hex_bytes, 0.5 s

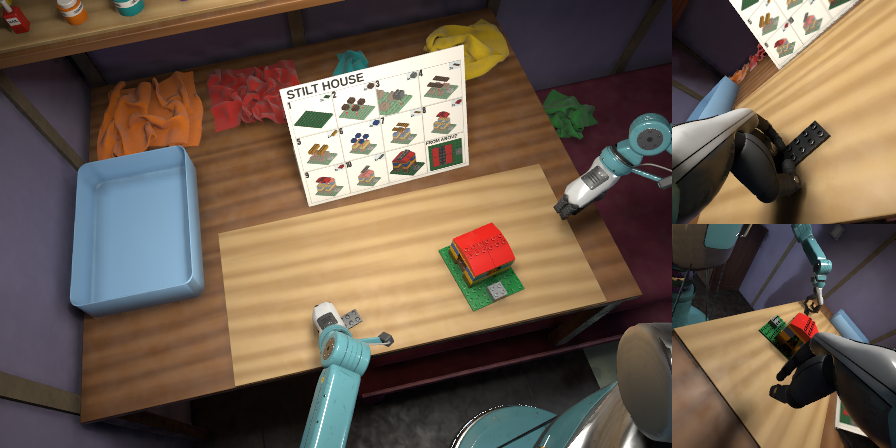R 445 971 515, 0 100 0, -90 0 -43, 2, tips 15 35 124, 16 59 125, 6 43 74. L -77 1060 292, 0 100 0, 48 0 -87, 8, tips 18 -30 107, 18 -62 108, 6 -43 71. Base. Camera 1851, -6 89 46, 100 7 0

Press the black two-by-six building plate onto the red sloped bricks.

800800800800800800FB58008008008008008008008008008758117237FF7FE80EF5A8008008008008008008007FF7E4800800800
